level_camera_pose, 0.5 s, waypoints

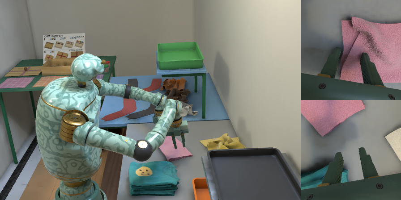R 101 911 1522, 14 99 1, 99 -14 -1, 31. L 18 1011 1817, 2 99 -14, 19 -14 -97, 38. Base. Camera 1027, -2 40 92, 100 5 0
R525728631514599501599486499031 L504753704502599486519486403038 B500500500

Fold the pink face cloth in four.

L505753702502599486519486403017
